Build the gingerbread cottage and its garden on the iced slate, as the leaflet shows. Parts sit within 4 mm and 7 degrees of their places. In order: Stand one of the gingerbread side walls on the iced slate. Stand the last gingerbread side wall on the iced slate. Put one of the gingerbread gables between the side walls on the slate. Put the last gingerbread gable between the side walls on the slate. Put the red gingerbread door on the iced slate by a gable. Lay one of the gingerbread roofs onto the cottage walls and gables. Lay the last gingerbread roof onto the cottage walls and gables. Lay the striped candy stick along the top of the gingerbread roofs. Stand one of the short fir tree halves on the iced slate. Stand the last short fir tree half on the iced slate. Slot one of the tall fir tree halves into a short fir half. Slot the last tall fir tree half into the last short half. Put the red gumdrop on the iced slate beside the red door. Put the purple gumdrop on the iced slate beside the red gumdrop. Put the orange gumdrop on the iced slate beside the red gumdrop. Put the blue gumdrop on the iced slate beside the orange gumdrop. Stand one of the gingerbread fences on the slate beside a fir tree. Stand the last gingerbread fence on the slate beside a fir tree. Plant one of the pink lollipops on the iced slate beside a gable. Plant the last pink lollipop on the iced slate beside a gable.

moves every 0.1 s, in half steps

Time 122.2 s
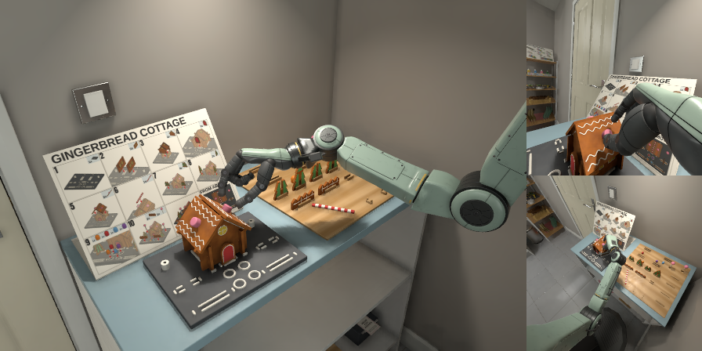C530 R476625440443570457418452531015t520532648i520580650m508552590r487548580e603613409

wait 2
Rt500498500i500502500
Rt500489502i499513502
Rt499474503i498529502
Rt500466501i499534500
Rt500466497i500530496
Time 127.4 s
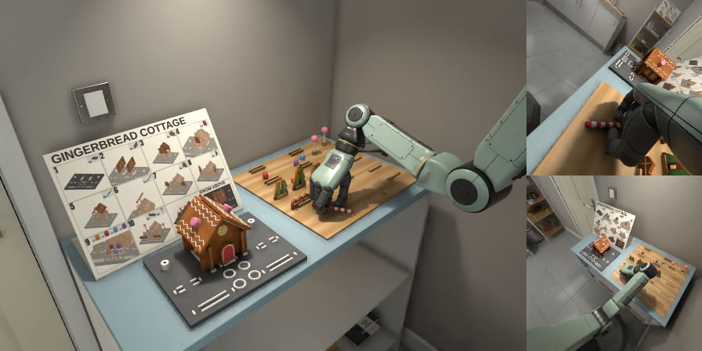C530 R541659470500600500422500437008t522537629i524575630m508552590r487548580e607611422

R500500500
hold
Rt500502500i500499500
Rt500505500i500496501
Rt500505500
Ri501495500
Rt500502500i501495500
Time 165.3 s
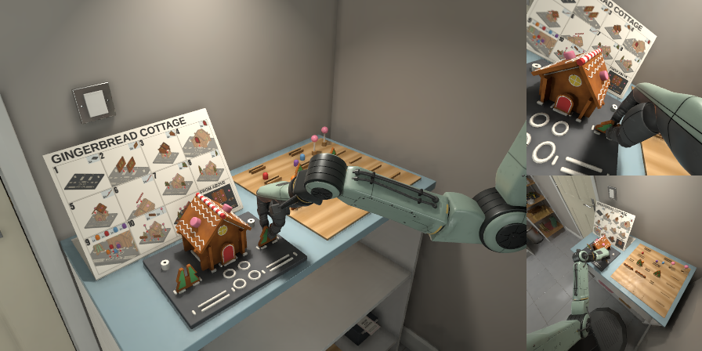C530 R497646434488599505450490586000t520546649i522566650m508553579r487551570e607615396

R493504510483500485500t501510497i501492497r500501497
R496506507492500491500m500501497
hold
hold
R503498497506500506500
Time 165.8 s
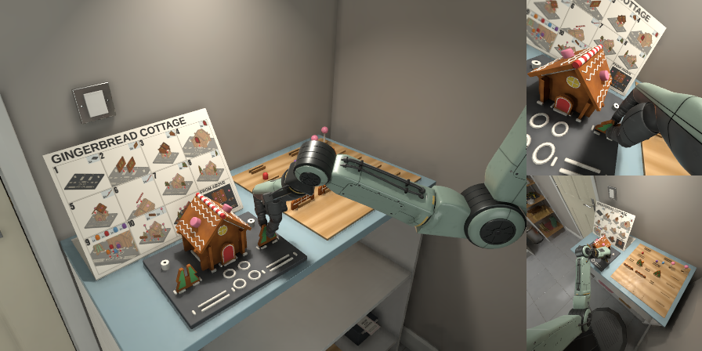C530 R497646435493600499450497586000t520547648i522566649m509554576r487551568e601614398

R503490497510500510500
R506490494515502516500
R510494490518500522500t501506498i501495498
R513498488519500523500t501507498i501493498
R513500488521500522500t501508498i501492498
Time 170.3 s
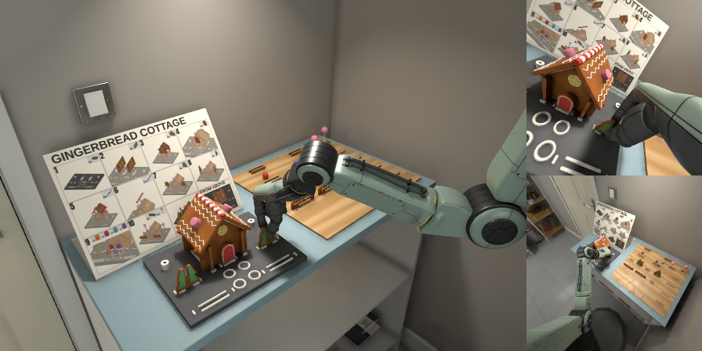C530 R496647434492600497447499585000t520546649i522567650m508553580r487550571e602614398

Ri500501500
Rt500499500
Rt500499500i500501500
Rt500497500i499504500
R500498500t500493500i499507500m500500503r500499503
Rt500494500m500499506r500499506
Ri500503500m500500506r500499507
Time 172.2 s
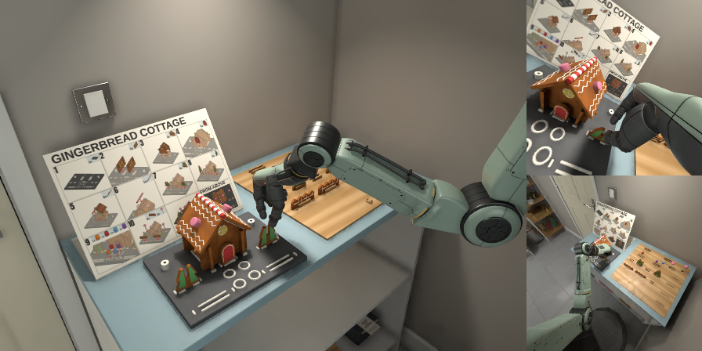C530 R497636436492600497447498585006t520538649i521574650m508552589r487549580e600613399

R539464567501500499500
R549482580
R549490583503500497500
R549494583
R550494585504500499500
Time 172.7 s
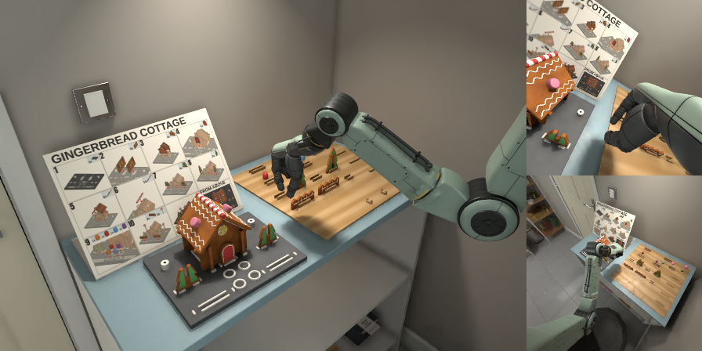C530 R510630457493600498447498585006t520538649i521574650m508552589r487549580e603614404

R550496585
R550494585
R550494585504500499500
R549494583
R549494583503500497500
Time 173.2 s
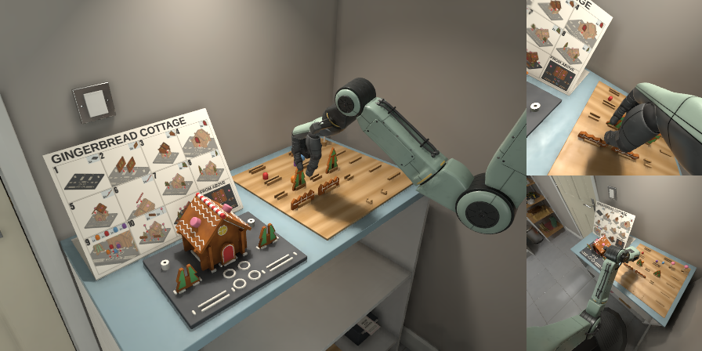C530 R524629480494600500446496584006t520538649i521574650m508552589r487549580e606614409

R550492585
R550494585504502499500
R550496585504502499500
R549494583504500499500
R550494582
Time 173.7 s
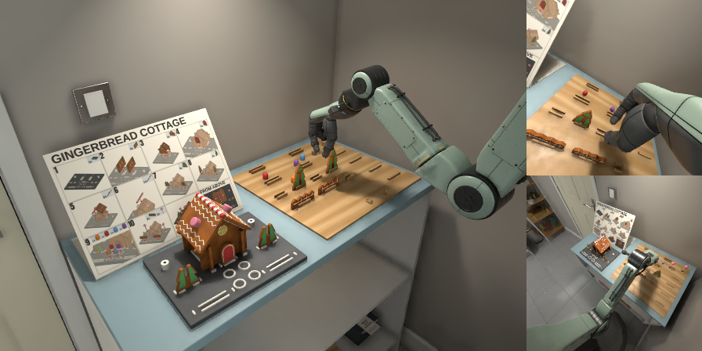C530 R538627504495600502446495584006t520538649i521574650m508552589r487549580e607612418

R549494583504500499500
R547494582
R543498572
R535504557503502497500
R519518534
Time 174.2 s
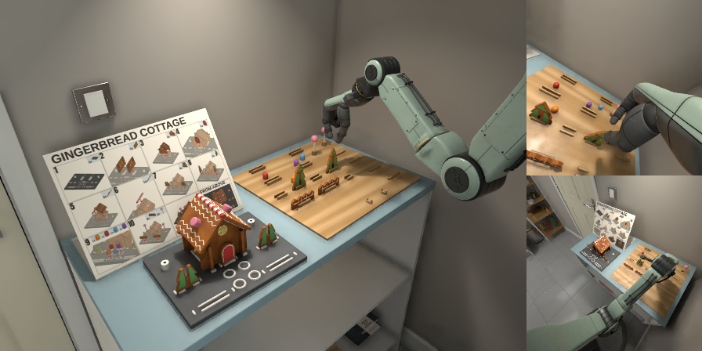C530 R551627524496600504446495584006t520538649i521574650m508552589r487549580e607609429

R504526513
R500520500
hold
hold
hold
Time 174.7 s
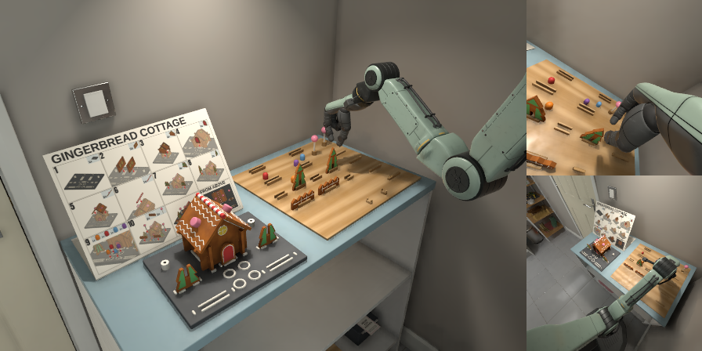C530 R551630526497600505447494584006t520538649i521574650m508552589r487549580e608609429

R496518498
R493534496
R492540494
R492536494
R496520496
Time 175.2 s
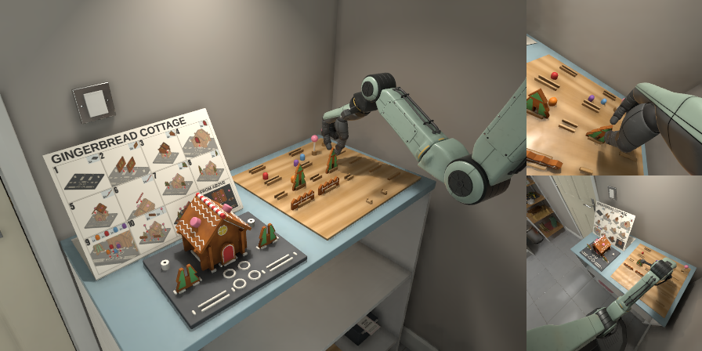C530 R550638525497600505447494584006t520538649i521574650m508552589r487549580e608610426

R499506499
hold
hold
Rt500504500i500498500
Rt500505500i500496500
Rt500505500
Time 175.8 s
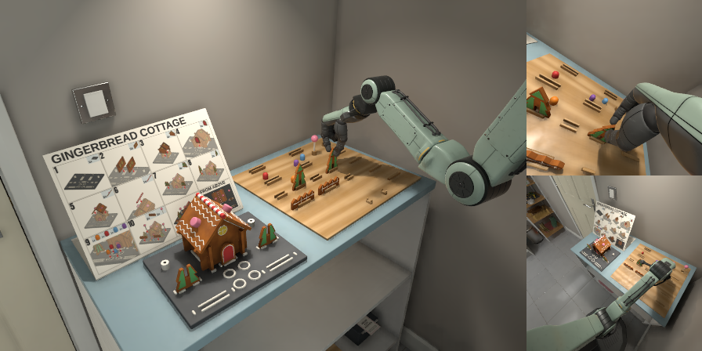C530 R549639524497600505447494584003t520541649i521573650m508552589r487549580e609610426

Rt500505500i501496500
Rt500505500i501496500
Rt500505500i501496500
Rt500501500i500499500
Rt500504498i500497498m500500499r500500499
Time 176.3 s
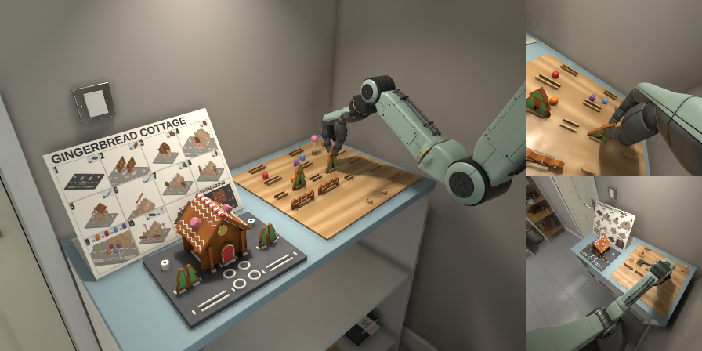C530 R549639524497600505447494584000t520545649i522569650m508552589r487549580e609610426

Rt501507497i501493497m500500496r500500497
Rt501510497i501490497r500500496
Rt501509497m500500496
Rm500500496r500500497
Rm500500496r500500497
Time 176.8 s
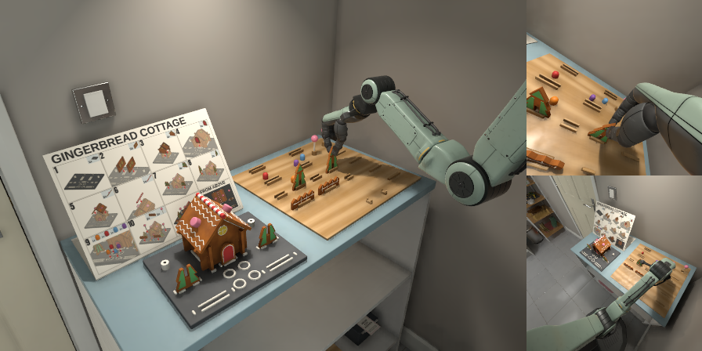C530 R549639524497600505447494584000t520546648i522568650m508553583r487549575e609610426

Rm500500496r500500497
Rm500500496r500501497
R500488500m500500496r500501497
R499470499
R490458487500496500500m500501497r500501497
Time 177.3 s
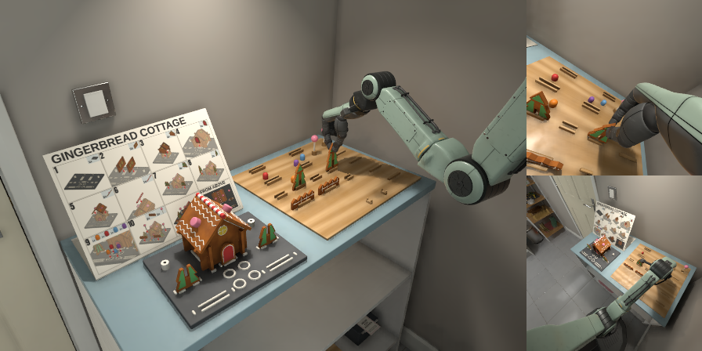C530 R549635524497600505446494584000t520546648i522567650m508553578r487550570e608610426

R474458467500488500500
R458464444500480500500
R447472429500476500500r500502499
R443474422499472501500
R441474421497472500500
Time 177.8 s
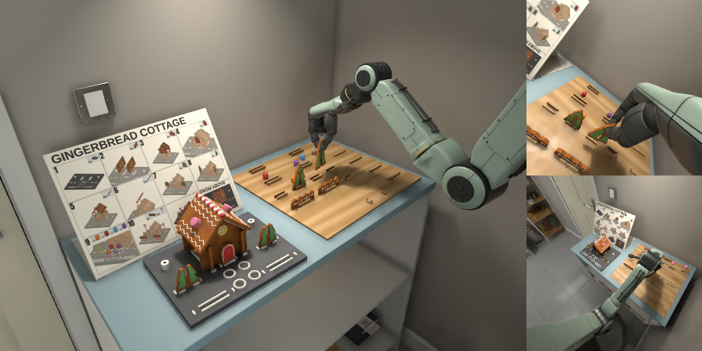C530 R536626507495600505430493571000t520546648i522567650m508554576r487552568e606610423

R440476422499472499500
R438476421499472501500
R440476419499472501500
R440474422497472500500
R440474422497472500500
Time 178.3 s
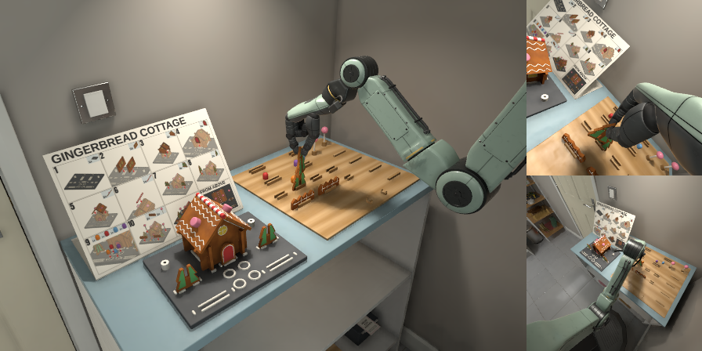C530 R519619485495600503414494551000t520546648i522567650m508554576r487552568e601610420

R440474422500472500500
R440474422499472501500
R440474422499472501500
R440474422499470501500
R440474422497472500500
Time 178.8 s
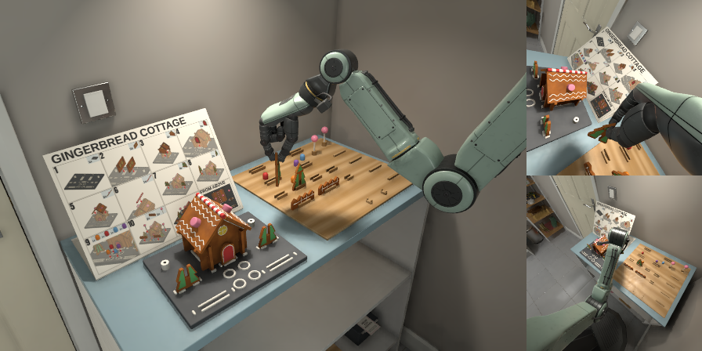C530 R502612464494600502404494526000t520546648i522567650m508554576r487552568e592608419

R440474422500472500500
R440474422500472500500
R441474421499472501500
R441474421499472501500
R440474422499472501500
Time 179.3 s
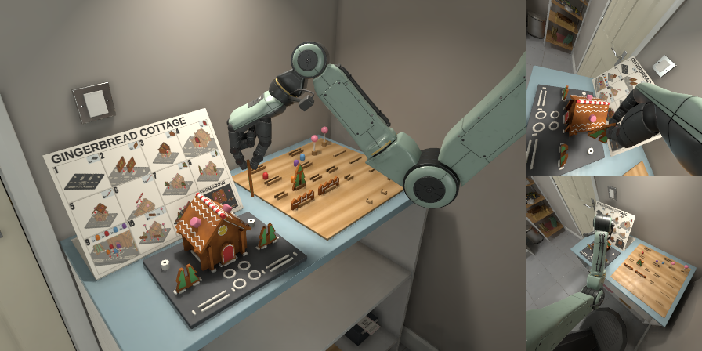C530 R485605442494600501400494499000t520546648i522567650m508554576r487552568e580604417

R440474422499472501500
R440474422499472501500
R440474422499472501500
R440476422500472500500
R440480422499472501500
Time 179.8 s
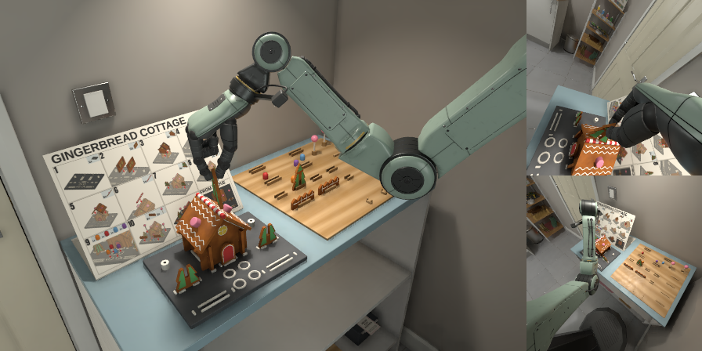C530 R468598420495600499404495472000t520546648i522567650m508554576r487552568e566595414

R440492422499474501500
R441512424499474501500
R449538432499476501500
R459566448499482501500
R473578465500488503500
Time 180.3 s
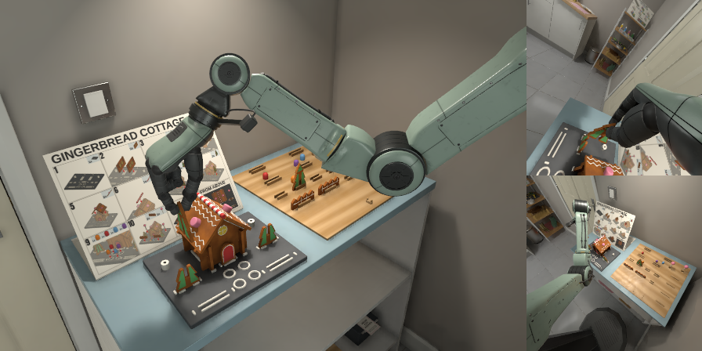C530 R454608402496600498412495452000t520546648i522567650m508554576r487552568e557589408

R486578483500494503500
R494568494
R499554501499500501500
R501534501
R501514501
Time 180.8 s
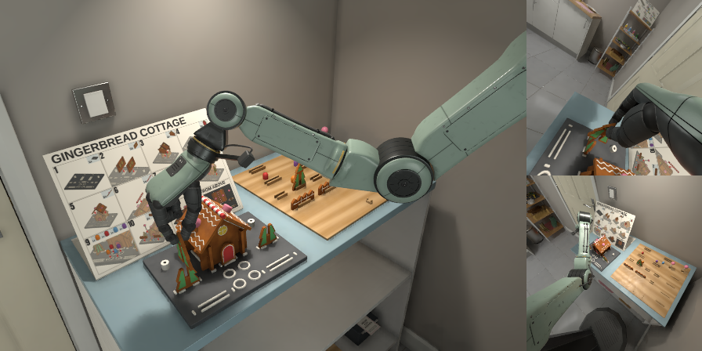C530 R453622401495600497413494451000t520546648i522567650m508554576r487552568e560592406

hold
hold
hold
R501500501498498504500
R500502503497498506500
R501504504496500504500
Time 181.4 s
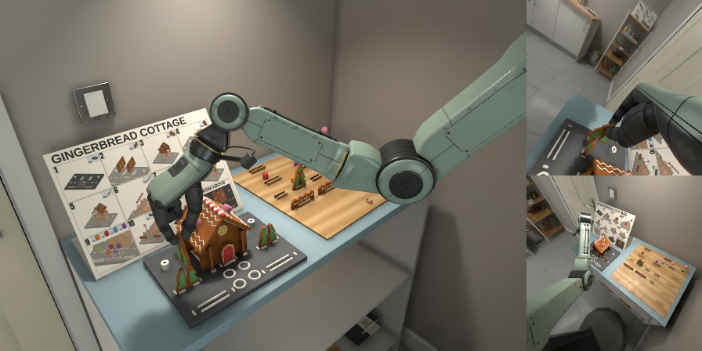C530 R453622401493600496414492450000t520546648i522567650m508554576r487552568e561593407

R501504504494500506500
R501506501
R501508501
R500510500
R500512500
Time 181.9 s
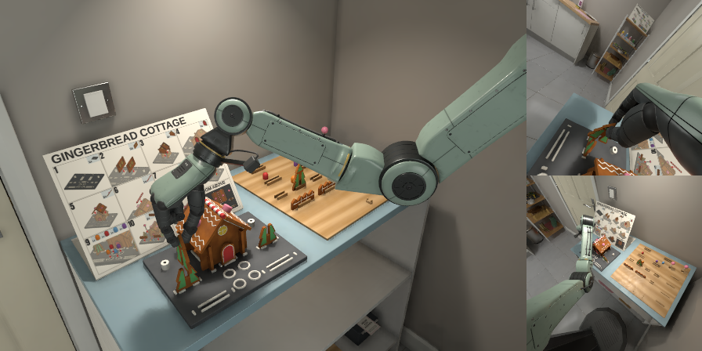C530 R453624401490599493414488450000t520546648i522567650m508554576r487552568e563595407

R500512500
R500510500
R500510500
R500510500
R500510500
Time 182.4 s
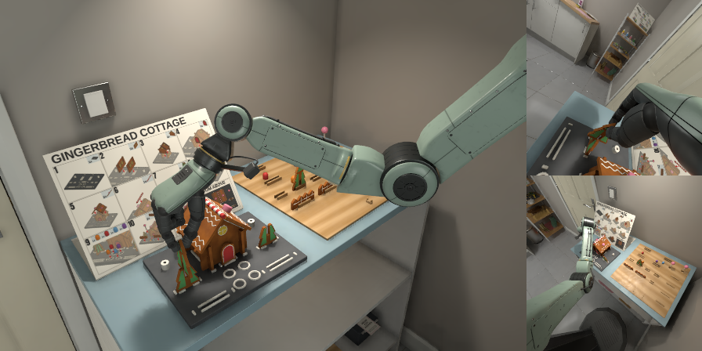C530 R453627401490599493414488450000t520546648i522567650m508554576r487552568e563595407

R501510501
R503510500
R501510499
R500510500
R500510500
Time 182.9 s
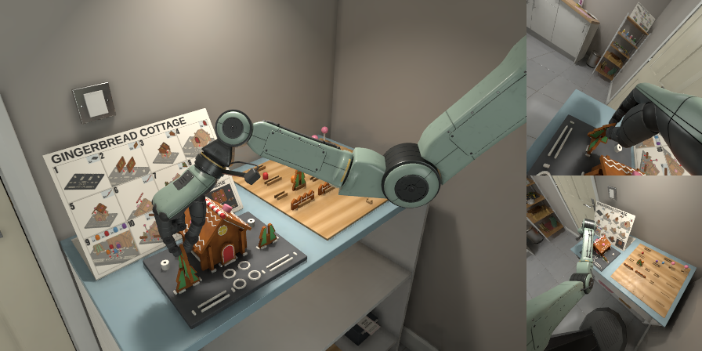C530 R453630401490599493414488450000t520546648i522567650m508554576r487552568e564595407

R500512500
R500512500
R500510500
R500508500
R500510500
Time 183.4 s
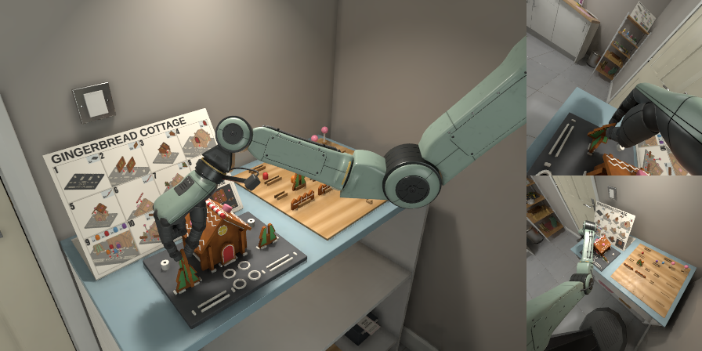C530 R453633401490599493414488450000t520546648i522567650m508554576r487552568e564596407

R501510501
R501510501
R500510500
R500510500
R501510499
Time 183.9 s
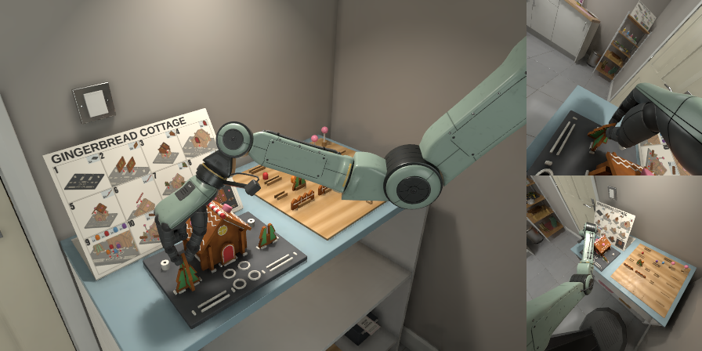C530 R453636401490599493414488450000t520546648i522567650m508554576r487552568e565596407

R500510500
R500510500
hold
hold
hold
Rt500506498i501493497
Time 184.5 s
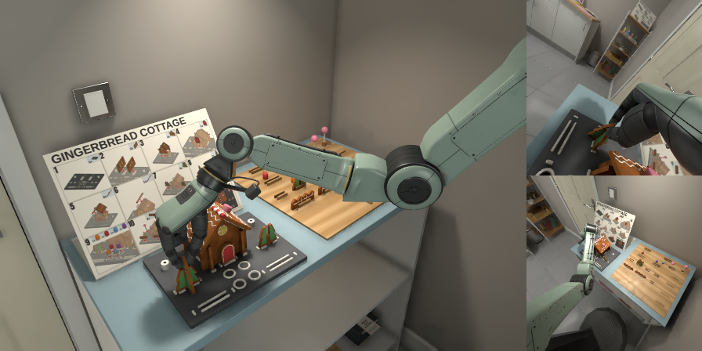C530 R453638401490599493414488450000t520546648i522567650m508554576r487552568e565596407

R503498500t500502499i500498499
Rt500499500i500501500
R500498500
Ri500501500
Rt500499500i500501500
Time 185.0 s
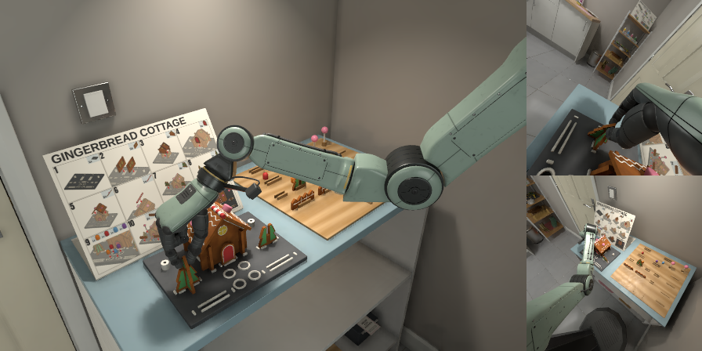C530 R453638401490599493414488450000t519545648i522569650m508554576r487552568e565597407

Rt500497500i499503500
R500496500t500494500i499506500m500499503r500498503
R500480500i499505500m500497505r500497507
R501462501m500499509r500497508
R503442503m500501506r500498507
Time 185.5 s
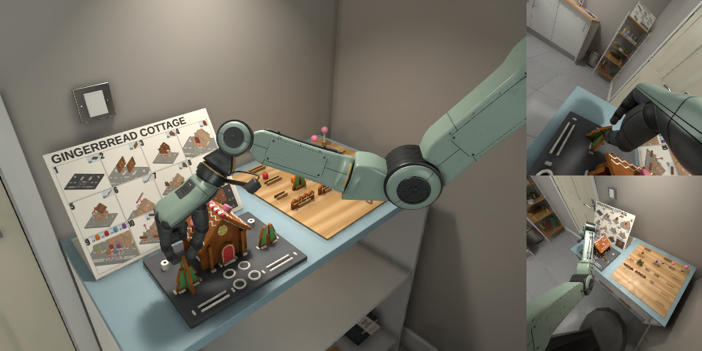C530 R453634401490599494414488450005t519539648i521575650m508551582r487549574e565596407

R507430510500502500500m500500504r500499505
R518424527500512500500i500499500m499500503
R533432546500520497500m499500503r500500502
R546452563500528497500m500500503
R552474575500532497500m500500503
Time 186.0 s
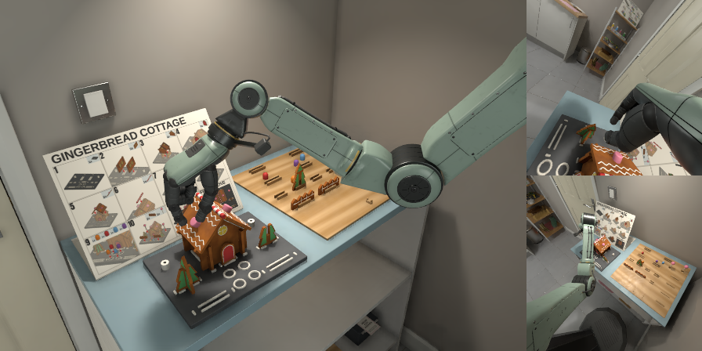C530 R460616411489599495408488463005t519539648i521574650m508552588r487548579e568598409

R556488579500534497500m500500502
R555492581500534497500
R556494579500534497500
R555496581500536497500
R555498581500536497500
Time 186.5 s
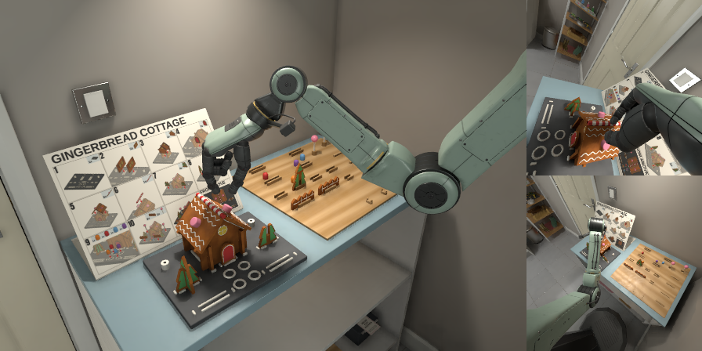C530 R475613433489599498401489495005t519539648i521574650m508552590r487548579e579604413

R556500579500536497500
R556504579500536497500
R556506582500534497500
R556508582500534497500
R555512581500536497500
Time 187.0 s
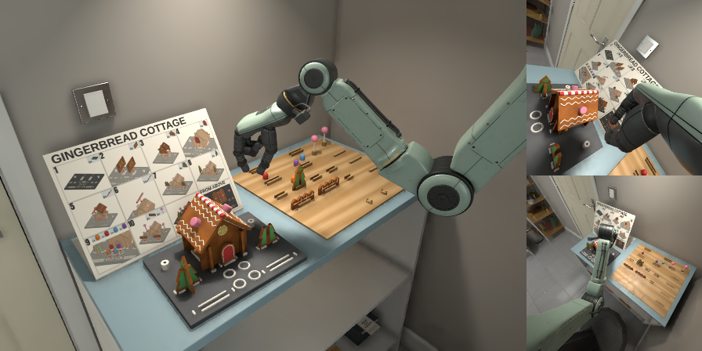C530 R491613455490600500404490528005t519539648i521574650m508552590r487548579e588607415

R555514581500536497500
R555516581502536496500
R555520581502536496500
R553522579500534497500
R555524581501534499500
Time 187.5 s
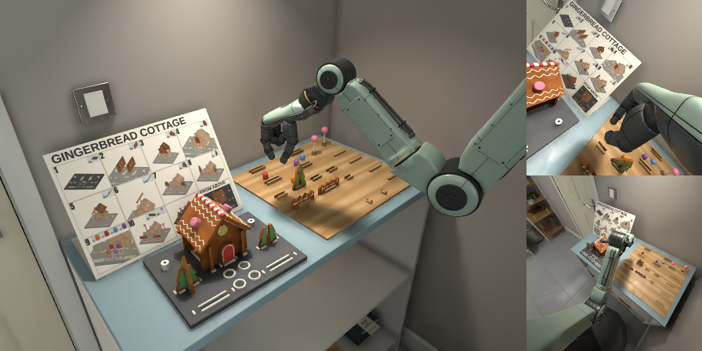C530 R506618476493600502419493558005t519539648i521574650m508552590r487548579e595609417

R555526581501536499500
R555524578500536497500
R552522575500534497500
R545524568503528497500
R535528555503524497500
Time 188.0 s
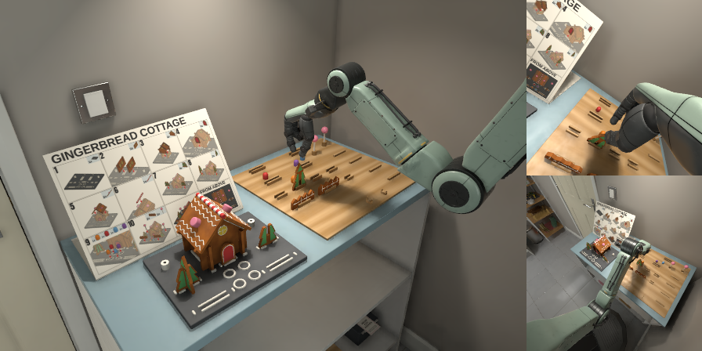C530 R520624497495600504440494580005t519539648i521574650m508552590r487548579e599610420

R519532532501516499500
R505532511
R499522501
hold
hold
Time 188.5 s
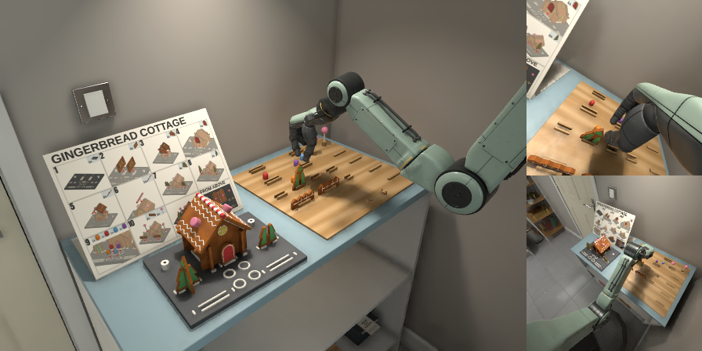C530 R523630501496600505446494584005t519539648i521574650m508552590r487548579e600610419

hold
R497516497500502500500
R494534494
R492540494
R492534494
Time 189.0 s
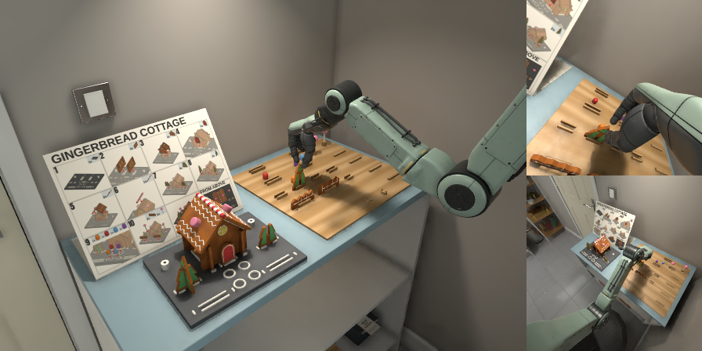C530 R522636501496600505447494585005t519539648i521574650m508552590r487548579e601611418

R494522497500500500500
hold
hold
hold
Rt500503500i500497500
Rt500504500i500496500
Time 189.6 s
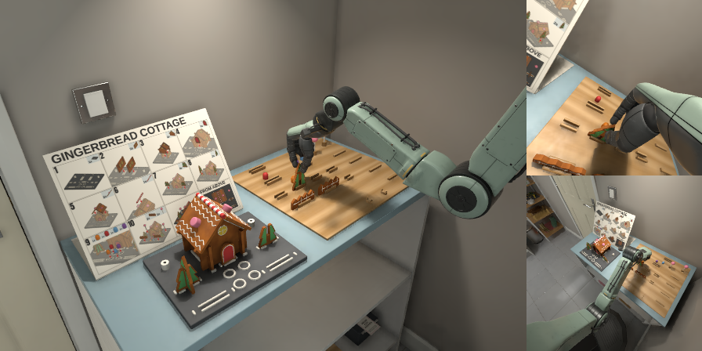C530 R521639500496600505447494585005t519539648i521574650m508552590r487548579e601611417

Rt500504500i500496500
Rt500504500i501495500
Rt500504500i501495500
Rt500504500i501495500
Rt500500499i500499500
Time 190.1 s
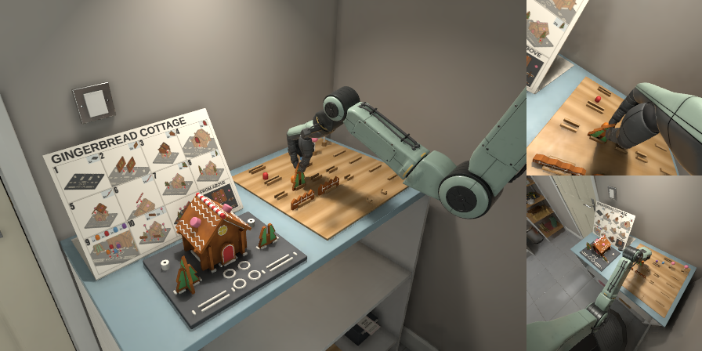C530 R521639500496600505447494585000t519544649i522568651m508552590r487548579e601611417

Rt500503498i500496498m500500499r500500499
Rt501507497i501492497m500500496r500500497
Rt501510497i501491496r500500496
Ri501492497m500500496
Rm500500496r500500497
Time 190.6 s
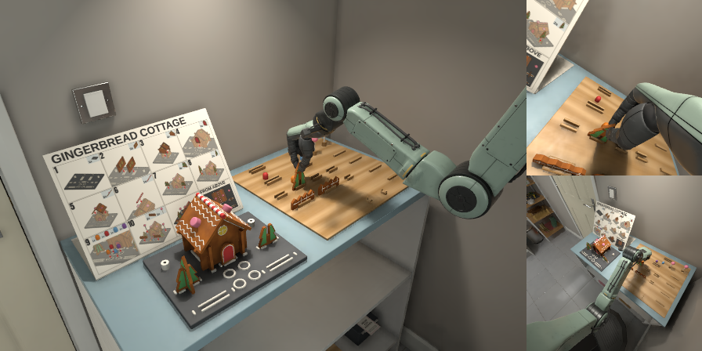C530 R521639500496600505447494585000t519545648i522566649m508552586r487548576e601611417

Rm500500496r500500497
Rm500500496r500500497
Rm500500496r500501497
R501490499m500500496r500501497
R501472499
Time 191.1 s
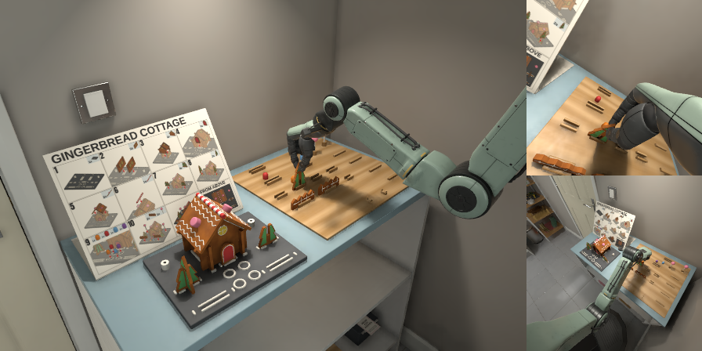C530 R521638500496600505447494585000t519545648i522566650m508552579r487549571e601611417

R497462491500494500500m500501497r500501497
R491462476500484500500
R487472463500474500500
R484482454500470500500m500501499r500502499
R481488449499466499500
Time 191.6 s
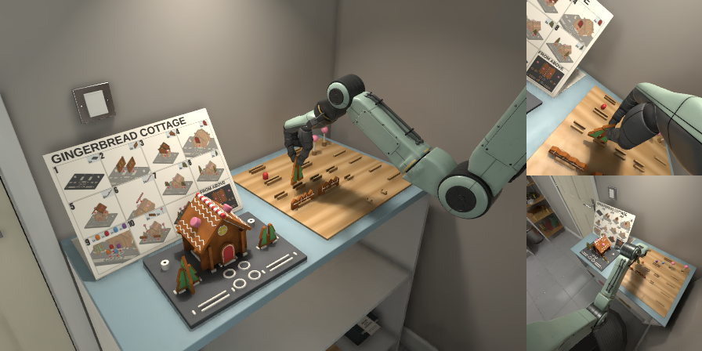C530 R518630493495600505433493574000t519545648i522566650m508554576r487551568e601611417

R480490447499466499500
R481490449500466500500
R483488450499466501500
R481488449499466501500
R481490449497464500500
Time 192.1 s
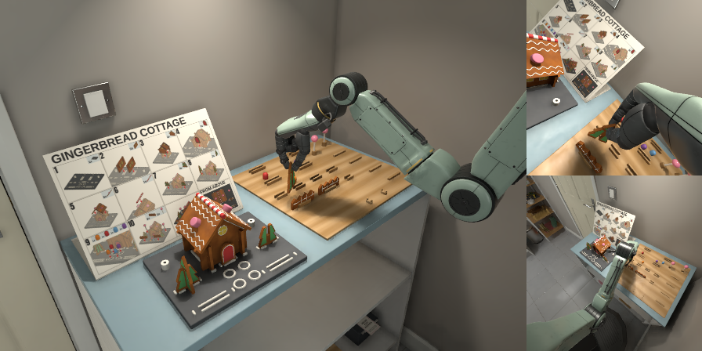C530 R513627478494600503413493549000t519545648i522566650m508554576r487552568e601612415

R480490450499464499500
R480488450500466500500
R481488449499466501500
R481488449497466500500
R480488450497466500500
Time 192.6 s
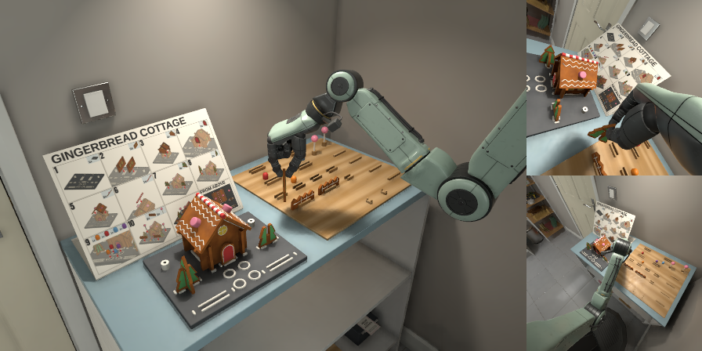C530 R507624464494600501402494518000t519545648i522566650m508554576r487552568e599611415

R480488450499466501500
R480490450500466500500
R481490449499466499500
R481488449497466500500
R480488450499466501500
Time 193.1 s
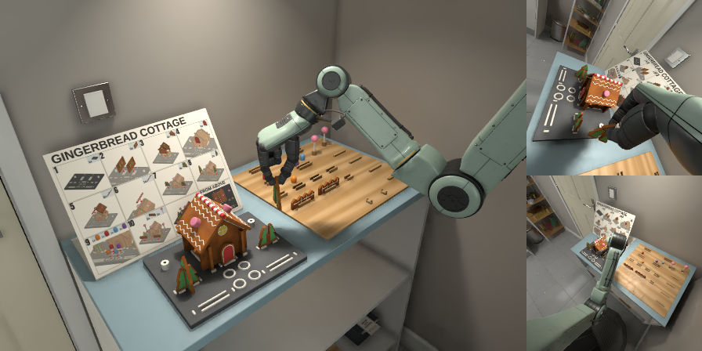C530 R502621450494600499401494485000t519545648i522566650m508554576r487552568e594609416

R480488450500466500500
R483488450499466499500
R484490454497468500500
R484496460499474501500
R488506470500480500500
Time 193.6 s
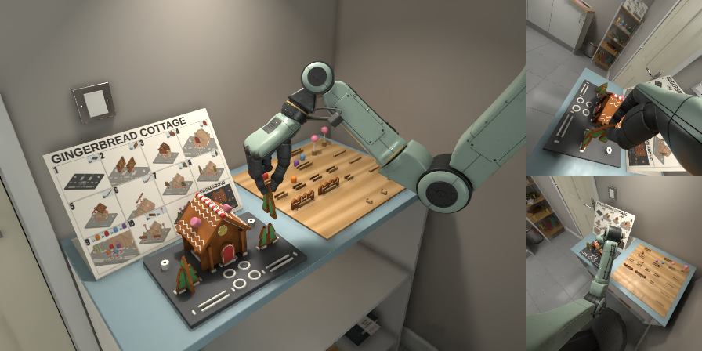C530 R497618437494600498410494456000t519545648i522566650m508554576r487552568e588607417

R493520481499488499500
R497522491497494500500
R500512497499498501500
hold
hold
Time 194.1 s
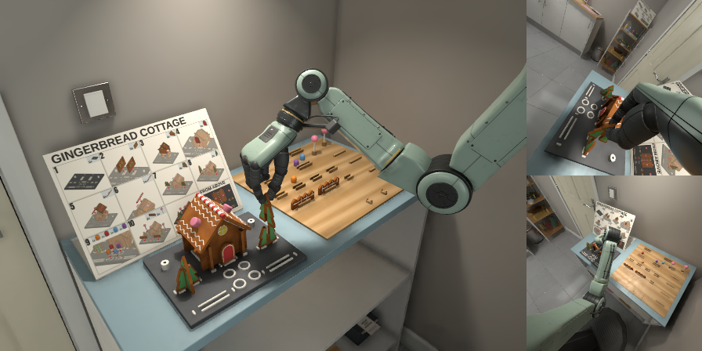C530 R496622434495600497413494451000t519545648i522566650m508554576r487552568e588607416

hold
R499502501
R499504501
R500508503499502501500
R501510501
